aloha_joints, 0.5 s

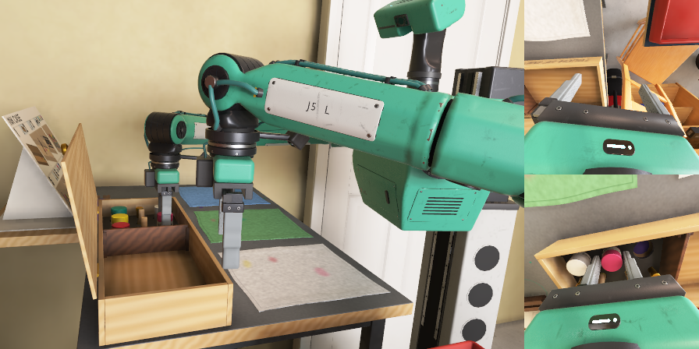R joints 84 15 -81 79 83 -95 50, 646 -13 50, 0 0 -100, -22 97 0, 43. L joints 103 69 -92 108 98 -98 40, 526 399 150, 0 0 -100, 0 100 0, 110. Torso joints 557. Base. Camera 566 925 351, -15 -97 -20, -99 14 6
[1.801, 1.204, -1.601, 1.889, 1.707, -1.718, 0.694, 1.00, 1.459, 0.264, -1.420, 1.386, 1.441, -1.665, 0.881, 0.39, 0.557, 0.000, 0.000, 0.000]

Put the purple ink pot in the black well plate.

[1.800, 1.205, -1.601, 1.889, 1.707, -1.718, 0.694, 1.00, 1.504, 0.261, -1.386, 1.381, 1.474, -1.719, 0.881, 0.39, 0.557, 0.000, 0.000, 0.000]
